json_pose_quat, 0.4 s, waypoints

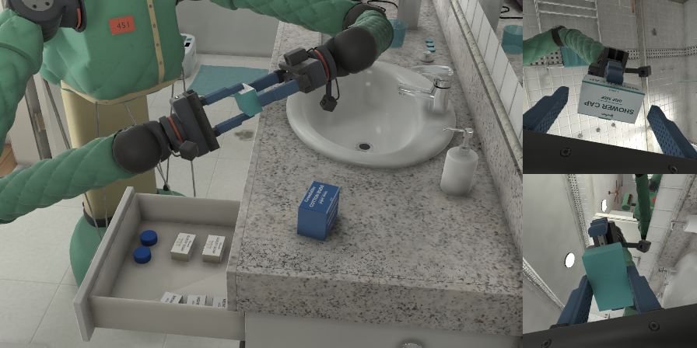R 817 -145 539, 26 93 26, 39 14 -91, 43. L 824 -117 548, -27 -93 -26, 88 -35 33, 101. Camera 1609 -746 1093, -63 51 -59, 63 78 1
{"right": {"position": [0.817, -0.145, 0.539], "rotation": [0.756, -0.607, -0.021, -0.244], "gripper": 0.043}, "left": {"position": [0.824, -0.117, 0.548], "rotation": [0.444, 0.707, 0.361, -0.415], "gripper": 0.101}}

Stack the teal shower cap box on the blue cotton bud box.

{"right": {"rotation": [0.753, -0.611, -0.019, -0.243], "gripper": 0.034}, "left": {"position": [0.823, -0.126, 0.544], "rotation": [0.443, 0.708, 0.360, -0.415], "gripper": 0.069}}
